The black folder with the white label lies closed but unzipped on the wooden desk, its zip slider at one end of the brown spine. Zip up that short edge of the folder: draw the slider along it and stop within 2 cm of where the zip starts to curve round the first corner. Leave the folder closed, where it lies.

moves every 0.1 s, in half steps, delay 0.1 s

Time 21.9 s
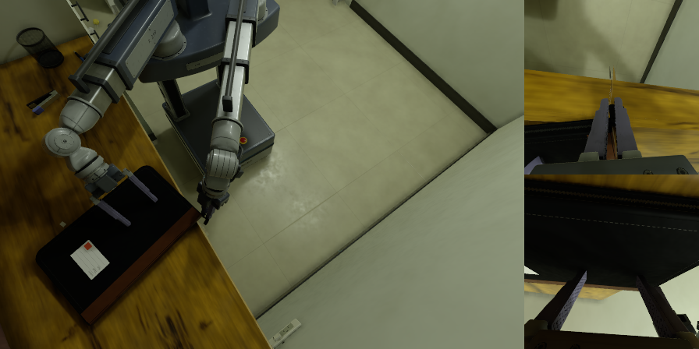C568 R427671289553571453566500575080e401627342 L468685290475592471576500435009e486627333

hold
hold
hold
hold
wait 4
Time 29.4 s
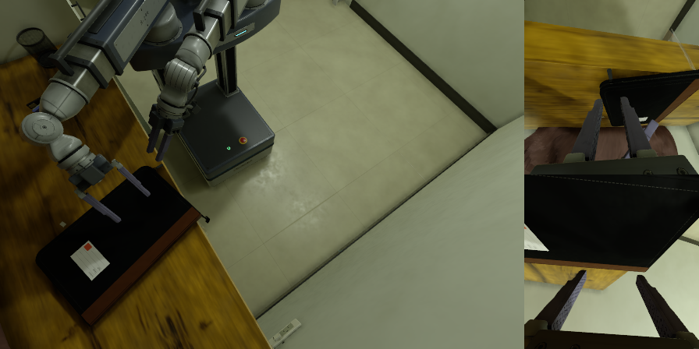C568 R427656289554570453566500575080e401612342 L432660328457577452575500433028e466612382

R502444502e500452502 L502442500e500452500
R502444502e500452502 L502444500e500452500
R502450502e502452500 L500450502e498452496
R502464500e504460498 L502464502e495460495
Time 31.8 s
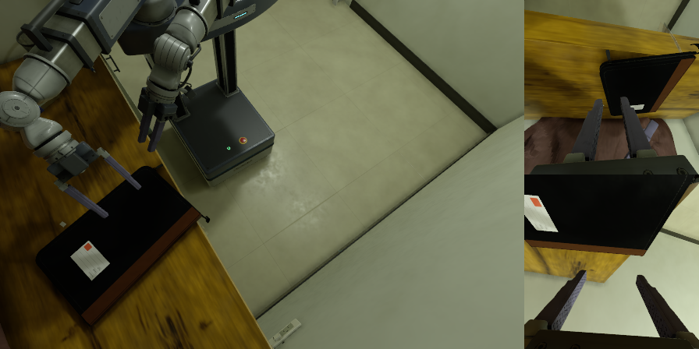C568 R427642289553572454566500575080e401597341 L432646328458578453575500434028e466597381

hold
hold
hold
hold
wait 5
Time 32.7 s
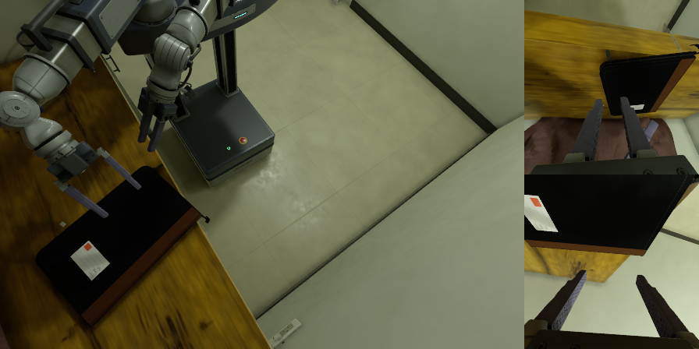C568 R427642289553572454566500575080e401597341 L432646328458578453575500434028e466597381

hold
hold
hold
hold
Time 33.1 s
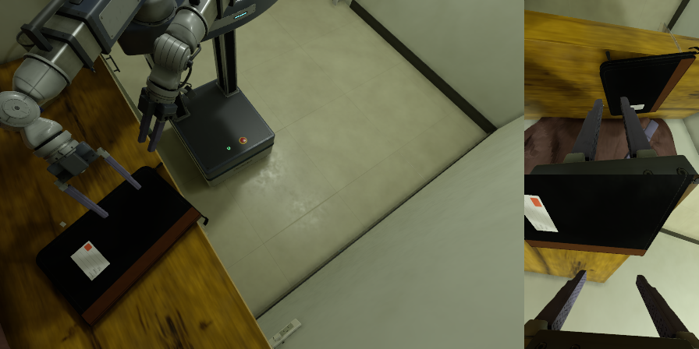C568 R427642289553572454566500575080e401597341 L432646328458578453575500434028e466597381

hold
hold
hold
hold
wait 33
done
